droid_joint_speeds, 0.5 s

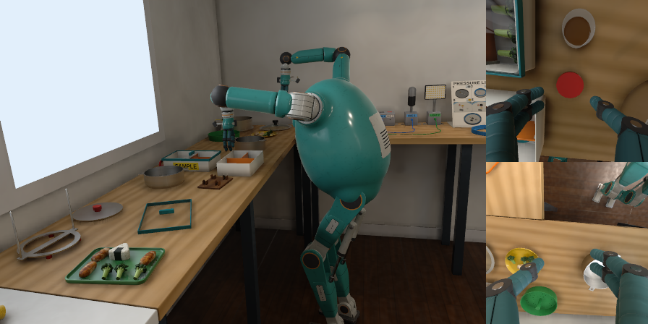R joints 20 127 9 107 -54 83 95, 399 -388 243, 8 3 -100, -34 94 0, 70, tips 0 -44 146, 12 43 147, -12 43 147. L joints 114 41 -88 86 -78 81 -7, 516 39 71, -1 0 -100, 27 -96 -1, 69, tips 0 44 146, 12 -43 147, -12 -43 147. Torso joints 437. Base. Camera -521 1713 507, 49 -84 -26, -87 -49 -7

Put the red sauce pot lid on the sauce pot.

[-0.01, 0.00, 0.00, 0.00, 0.00, 0.00, 0.00, 0.45, 0.000, 0.000, 0.000, 0.000, 0.000, 0.000, 0.000, 0.000, 0.000, -0.03, -0.04, -0.01, -0.05, -0.04, -0.03, -0.09, 0.45, 0.000, 0.000, 0.000, 0.000, 0.000, 0.000, 0.000, 0.000, 0.000, 0.000, 0.000, 0.000, 0.000]
